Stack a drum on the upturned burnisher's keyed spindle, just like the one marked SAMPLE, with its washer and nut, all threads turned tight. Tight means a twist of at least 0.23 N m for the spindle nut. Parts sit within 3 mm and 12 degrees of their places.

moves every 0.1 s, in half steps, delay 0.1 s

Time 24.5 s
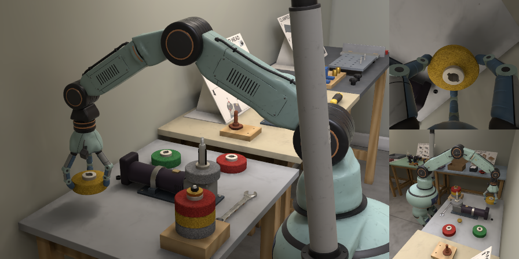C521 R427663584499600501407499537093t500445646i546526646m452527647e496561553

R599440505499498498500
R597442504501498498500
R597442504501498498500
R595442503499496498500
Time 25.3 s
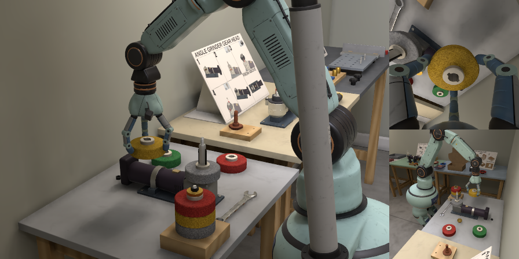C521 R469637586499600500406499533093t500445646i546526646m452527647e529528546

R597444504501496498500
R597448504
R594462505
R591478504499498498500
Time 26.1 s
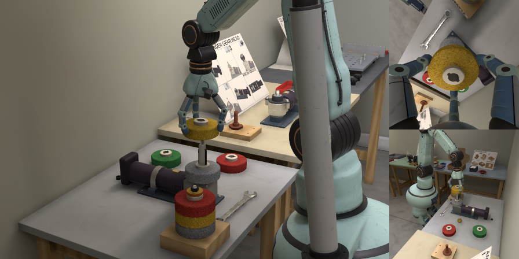C521 R504626587499600500405499531093t500445646i546526646m452527647e554516533

hold
hold
R500500500
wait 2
R501504498
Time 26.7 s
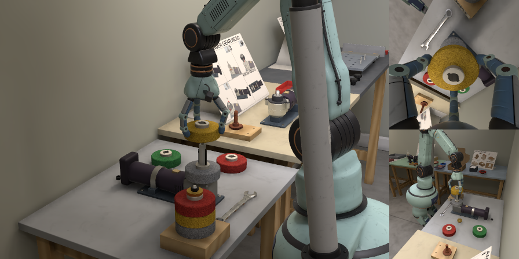C521 R504628587500600500405500531093t500445646i546526646m452527647e553516534

R501508498
R500510500i469485493
R500510500
R500510500
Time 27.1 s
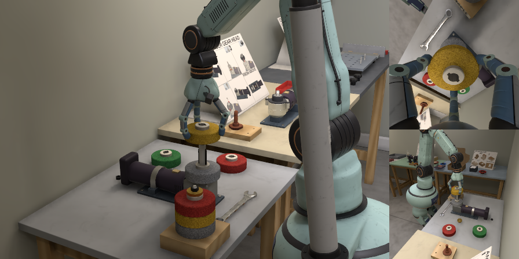C521 R504629587500600500405500531093t500445646i546526646m452527647e553516534

R500510500
R500510500
R502510501
R502512499
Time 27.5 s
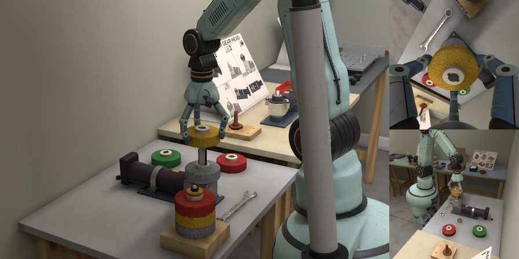C521 R504632587500600500405500531093t500445646i546526646m452527647e552517535

R501512498
R500510500
R500508500
R500510500
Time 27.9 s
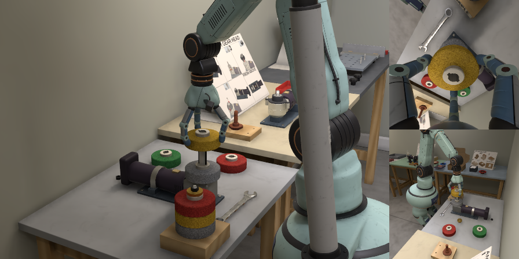C521 R504634587500600500405500531093t500445646i546526646m452527647e551517536

R500510500
R500510500
R500510500
R500510500
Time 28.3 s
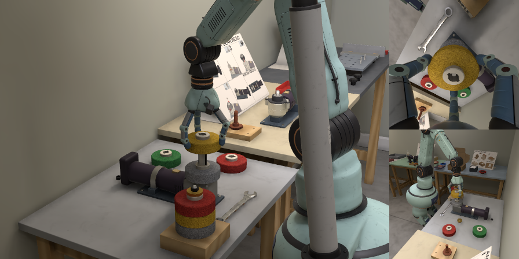C521 R504636587500600500405500531093t500445646i546526646m452527647e550518537

R500510500
R500512500
R500510500
R500510500
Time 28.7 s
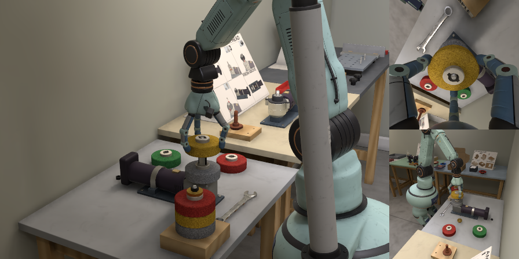C521 R504639587500600500405500531093t500445646i546526646m452527646e548518539

R500510500
R500512500
R500510500
R500510500
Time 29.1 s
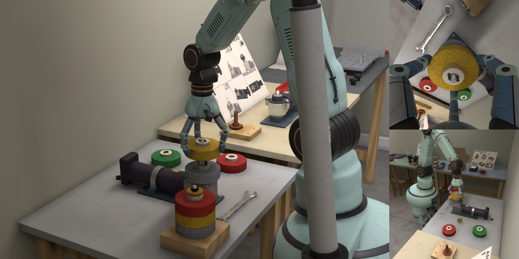C521 R504641587500600500405500531093t500445646i546526646m452527646e547519540

R500510500
R500510500
R500510500
R500510500m532485494
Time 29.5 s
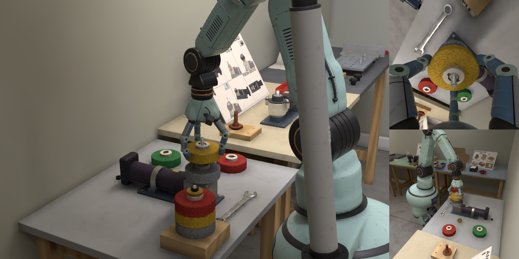C521 R504644587500600500405500530093t500445646i546526646m452527646e546519541

R500510500
R500510500
R500510500
R500510500
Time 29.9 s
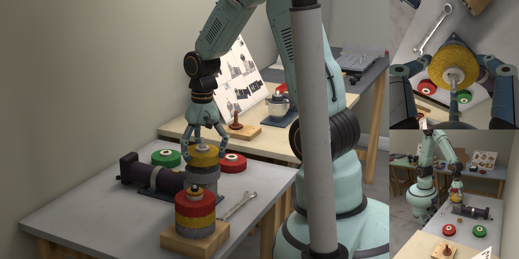C521 R504646587500600500405500530093t500446646i546526646m452527647e545520542

R500510500
R500512500
R502512501
R502510501
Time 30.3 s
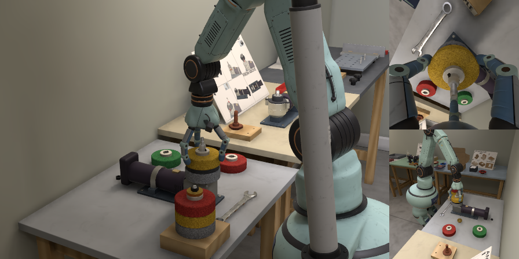C521 R504648587500600500405500530093t500446646i546526646m452527647e543521544

R500510500
R500510500
R500510500
hold
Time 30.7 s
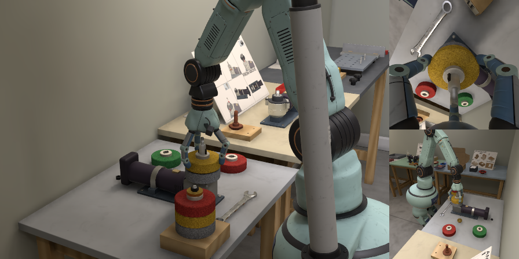C521 R504651587500600500405500530093t500446646i546526646m452527646e542521545

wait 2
R500500500
hold
Ri468485493
hold
Rt500513499i480491498m519490498
R500502500t500502500i497498500m503498500
Rt500498500i501501500m499501500
Rt500496500i503502500m497502500
Rt500493500i507504500m494504500
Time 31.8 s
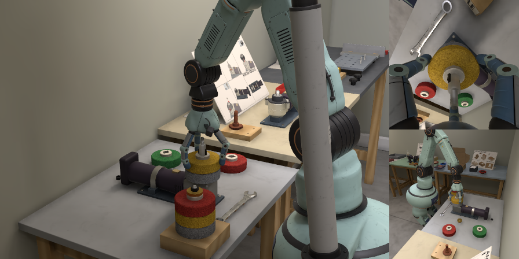C521 R504651587500600500405500530097t500444646i548527646m450528646e542522545

R500502500t500491500i510506500m491505500
Rt500494500i507504500m495503500
Ri503502500
hold
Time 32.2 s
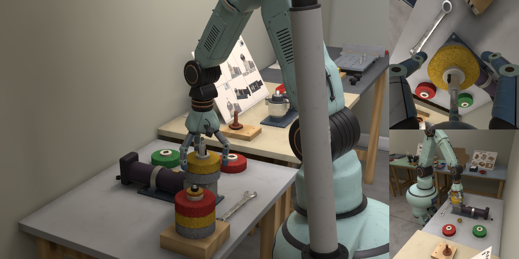C521 R504652587500600500405500530115t500435646i557532647m443533647e542522545

hold
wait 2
R500482500t500496500i503502500m497502500
R500460500
R503438503
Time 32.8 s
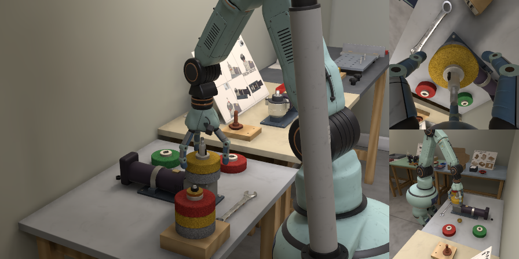C521 R504649587500600500405500530119t500433646i558534647m442534647e543521545

R505424510
R513420533
R523428555501498498500
R533452579501492498500
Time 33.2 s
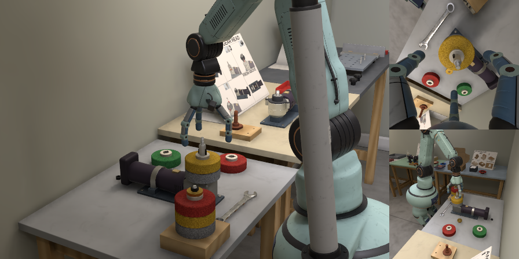C521 R507633592500600500405500530122t500431646i559534647m440534647e550518538

R537482593500488500500
R539508599500486500500
R538526597502486499500
R536544590502484499500
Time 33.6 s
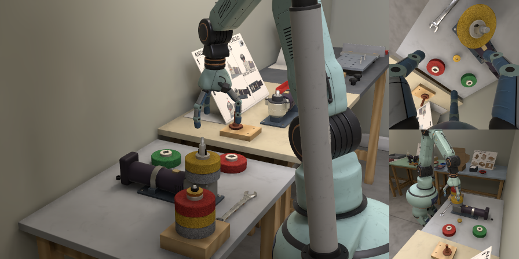C521 R515630611500600499402500522122t500431646i560534647m440534647e549519545

R535558584502482499500
R533570577502480499500
R529578571502480501500
R526584566502480501500
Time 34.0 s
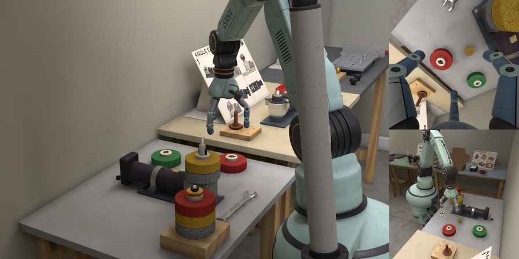C521 R522642629500600499400500508122t500431646i560534647m440535647e546526561

R527586564502480499500
R523586557502482499500
R518584545502484501500
R510570528502486501500
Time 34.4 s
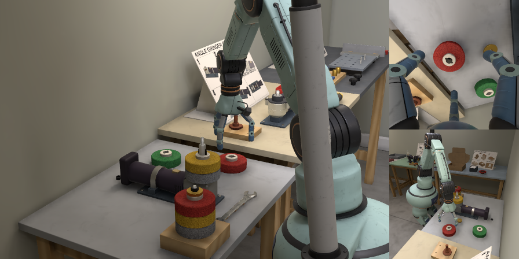C521 R527661642500600499400500494122t500431646i560534647m440535647e544538578

R504556514502486499500
R501536502502490499500
R500520500502496501500
R500508500502498501500
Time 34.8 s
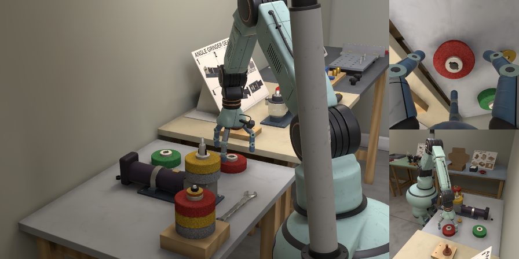C521 R528671645500600500401500485122t500431646i560534647m440535647e542545585

hold
hold
Rt500506500i496498500m504497500
R501504498
R503508497t500505500i496498500m504498500
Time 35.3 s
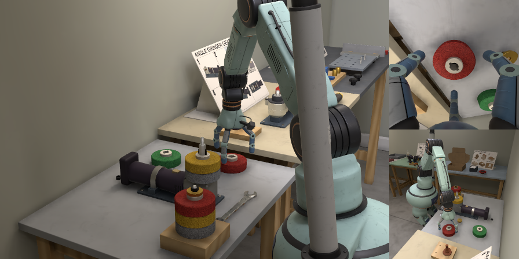C521 R528671645500600500401500485120t500432646i559534647m441534647e542546586

R502512499t500502501i497498501m504498501
R502512499t500509501i487492501m513493501
R502510499t500500501i496497500m504497500
R501510498t500509500i485492499m514492499
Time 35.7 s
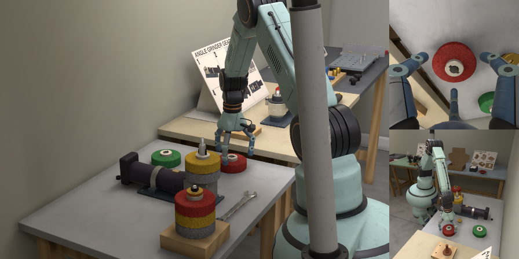C521 R529674644500600500401500485104t500439647i552530647m448530647e542547586

R500510500t500496499i506504499m494504499
R500510500
R500510500500502500500i511506500m490506500
R500512500i504502500
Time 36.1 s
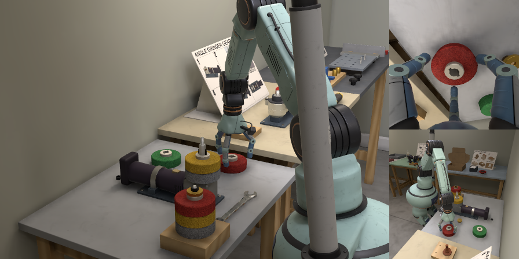C521 R529676644500600500401500485102t500439647i550529647m450529647e542548587

R500510500
R500510500
R500510500
R500510500
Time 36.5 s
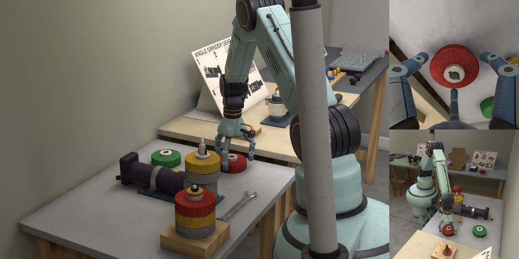C521 R529678644500600500401500485109t500438646i554531647m446532647e541549588

R500506500
hold
hold
Rt500508500i496498500m503498500
hold
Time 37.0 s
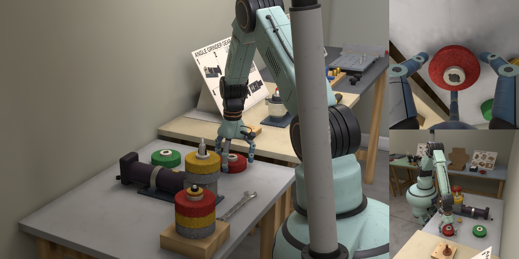C521 R529680644500600500401500485109t500438646i554531647m446532647e541550589

Rm503498500
Rt500501500i496498500m504498500
Rt500499500i496498500m504498500
Rt500501500i496498500m504498500
Rt500502500i501500500m499500500
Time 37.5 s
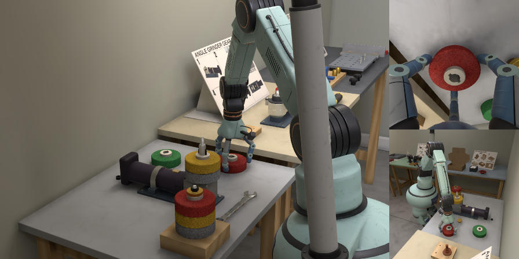C521 R529680644500600500401500485097t500445646i549528647m450529647e541550589

Rt500503500i501500500
Rt500502500i495497500m505497500
Rt500511500i483490499m518490499
Rt500520498i472484495m528484495
Rt500523497i469483494m530483494
R500494500
R500484500500504500500
R497466495500508500500
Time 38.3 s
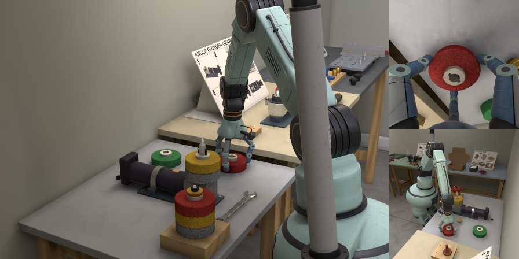C521 R529679644500600500401500485092t500447647i547526647m452527647e541550589

R494450486500510500500i470484494
R488436471500510500500
R482426455498510499500
R476420447498512501500
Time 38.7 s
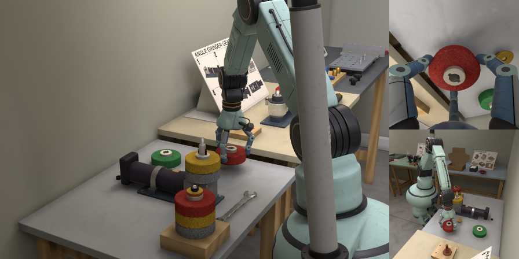C521 R528669641500600501400500492092t500447647i547527647m452527647e542542582

R475420443499514502500
R474420442500514500500
R474420440498514499500
R474420440498514499500
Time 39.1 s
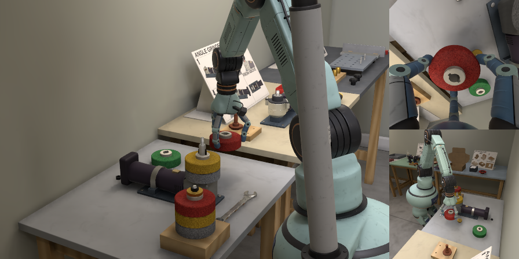C521 R522651629500600501400500502092t500447647i547527647m452527647e544530567

R474420440498514499500
R475424438498514501500
R471426435498514501500
R467436428498514499500
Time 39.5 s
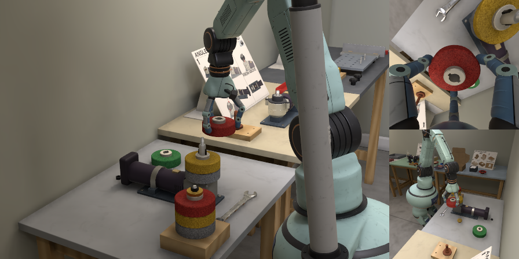C521 R518636618500600501401500512092t500447647i547527647m452527647e548521550

R465450423498512499500
R462468418498512501500
R464488418498510501500
R467506428498510499500
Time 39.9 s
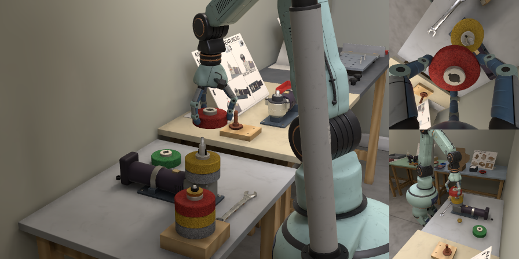C521 R509623599500600501403500523092t500447647i547527647m452527647e553517536

R476518447498508499500
R484522468498506501500
R493516488
R499510498
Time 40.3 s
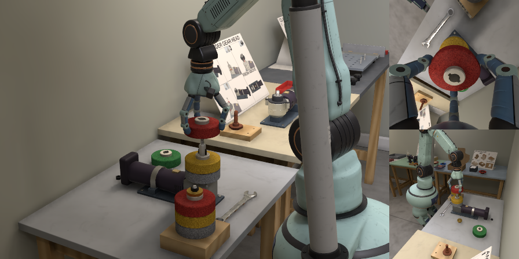C521 R504626587500600501404500529092t500447647i547527647m452527647e554516533

hold
hold
hold
R500502500
R502506501
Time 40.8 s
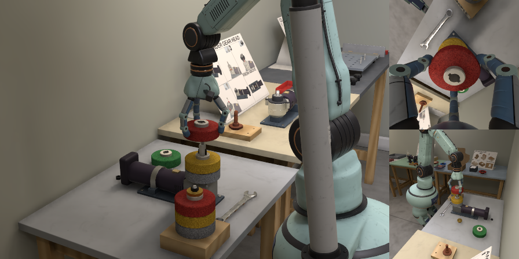C521 R504627587500600500404500529092t500447647i547527647m452527647e554516533

R502510499i471483494
R502510499
R502510499
R502510501
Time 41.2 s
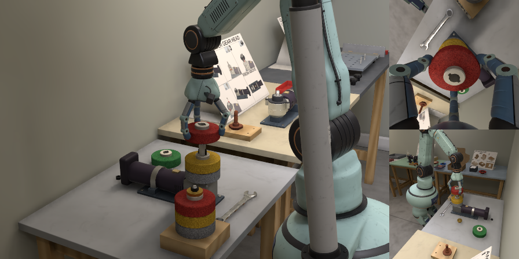C521 R504629587500600500404500529092t500447647i547526647m452527647e553516534

R500510500
R500510500
R500512500
R500512500
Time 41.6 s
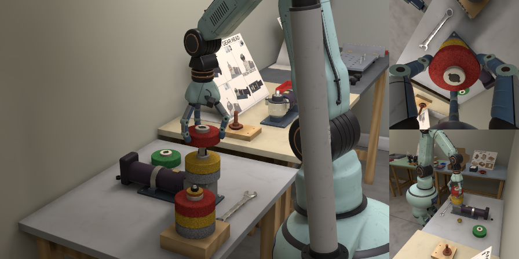C521 R505631587500600500404500529092t500447647i547526647m452527647e552517535

R500512500
R500510500
R500510500
R500510500
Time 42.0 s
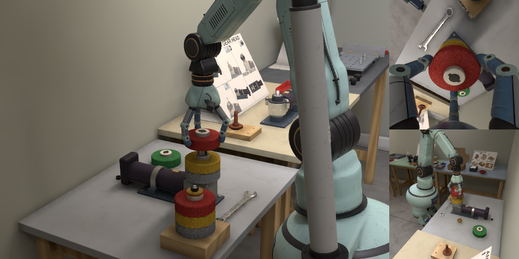C521 R505634587500600500404500529092t500447647i547526647m452527647e551517536

R500510500
R500510500
R500512500
R500512500
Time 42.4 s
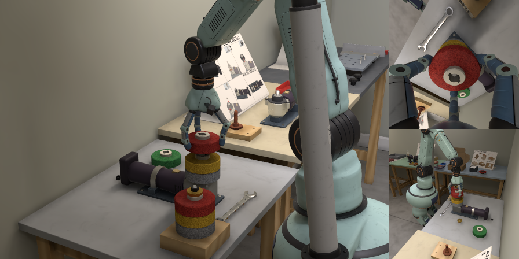C521 R505637587500600500404500529092t500447647i547526647m452527647e550517537

R500510500
R500510500
R500510500
R500510500
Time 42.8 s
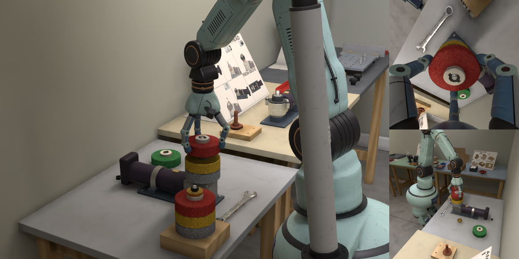C521 R505639587500600500404500529092t500447647i547526647m452527647e549518539

R500512500m529483495
R500512500
R500510500
R500510500
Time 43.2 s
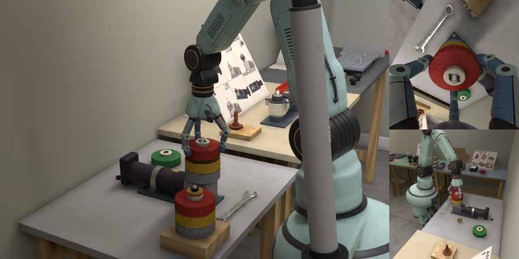C521 R505642587500600500404500529092t500447647i547526647m452527647e547519540

R500510500
R500510500
R500508500
hold
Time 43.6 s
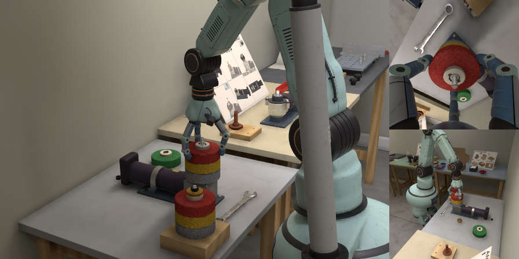C521 R505644587500600500404500529092t500447647i548526647m452527647e546519541

hold
R500500500
hold
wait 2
R500500500500500500500
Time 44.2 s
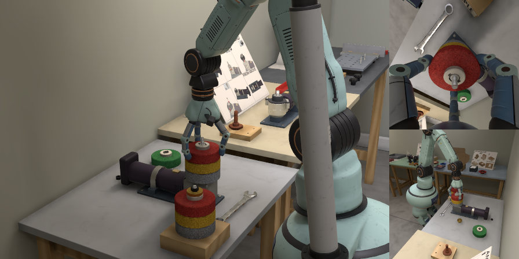C521 R505644587500600500404500529092t500447647i547526647m452527647e546519541

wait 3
Rt500516498i479488497m520487497
R500504500t500505500i494496500m506496500
Rt500499500i501501500m499501500
R502504501t500497500i503502500m497502500
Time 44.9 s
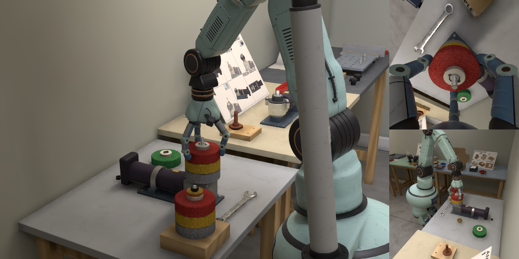C521 R505644587500600500404500529094t500446647i548527647m451527647e546519541

Rt500494500i504502500m496502500
R500502500t500488500i509505500m491505500
Rt500491500i507505500m494504500
Rt500496500i503503500m497502500
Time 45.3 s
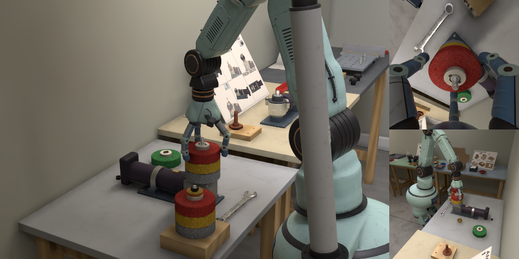C521 R505644587500600500404500529111t500437647i555531647m444531647e546519541

hold
hold
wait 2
R500480500500494500500t500510500i495497500m506497500
R499460502500488500500t500515500i490494500m510495500
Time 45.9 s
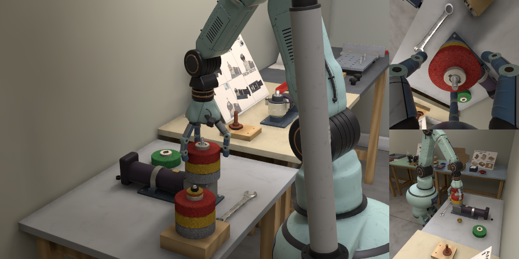C521 R505644587500600500404500528114t500435647i556533647m443532647e546519541

R501444517500486500500t500512500i490494500m510495500
R501438538500484500500t500505500i490494500m510494500
R502456570500482500500i490494500m510494500
R502482597500480500500t500502500i490494500m510494500
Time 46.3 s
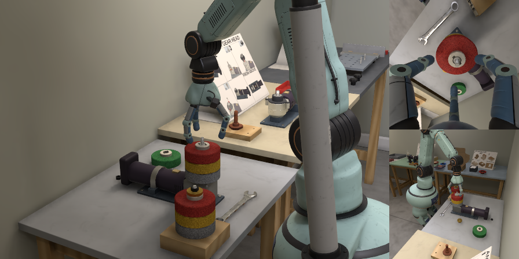C521 R505633591500600500402500519089t500449647i546526647m454526647e550517538

R503510609501478498500t500505500i496498500m504498500
R502532605501476498500t500510500i496498500m504498500
R503560589502476501500t500506499i492496498m508496498
R502582570502478501500t500504500i498499500m502499500
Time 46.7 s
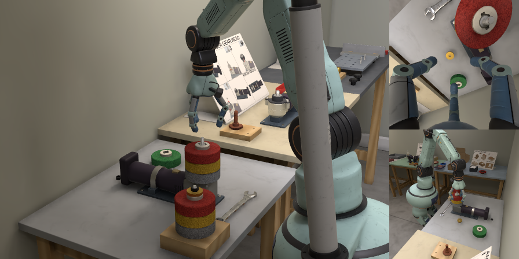C521 R506635615500600499400500500070t500456647i537521647m463521647e544523551

R502598542502478501500t500507499i492495499m508495499
R501606519502478501500t500501500i502501501m498501501
R499606504504480501500
R498598499502482501500
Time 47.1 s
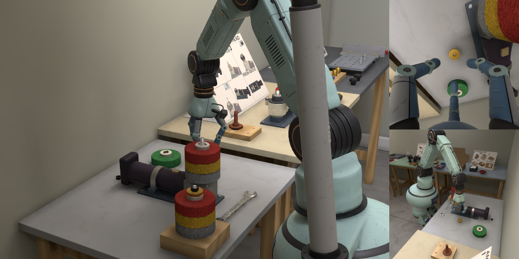C521 R506657623500600499401500483061t500460646i533519647m467519646e537532566

R501580498502484501500i502501500
R501562498502486501500
R501538498502490501500
R500520500
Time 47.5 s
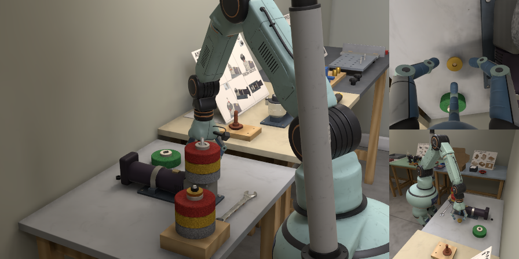C521 R506673622500600500404500472066t500459646i535520647m465520647e532541574

R500506500500498500500
hold
hold
R500500500500498500500t500505500i495497500m505497500
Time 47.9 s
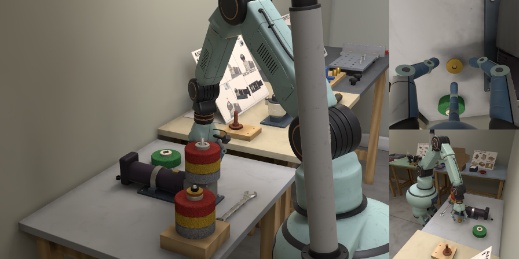C521 R506674622500600500404500471066t500459646i535520647m465520647e531542575

R500502500500486500500
R500504500500474500500t500505500i495497500
R500504500502468501500t500505500i496498500m504498500
R498504499502466501500t500502500i496498499m504498499
